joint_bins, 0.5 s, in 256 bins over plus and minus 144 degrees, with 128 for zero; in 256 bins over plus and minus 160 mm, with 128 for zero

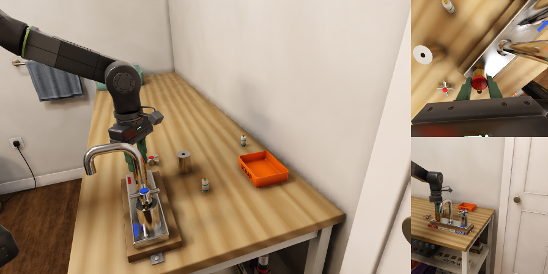R joints 37 35 82 0 63 -134, 423 -356 906, 0 0 -100, -99 -12 0, 34. Torso joints 378. Camera 23 -834 1262, 76 49 -44, 52 -85 -5

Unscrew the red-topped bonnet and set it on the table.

128 128 128 128 128 117 114 128
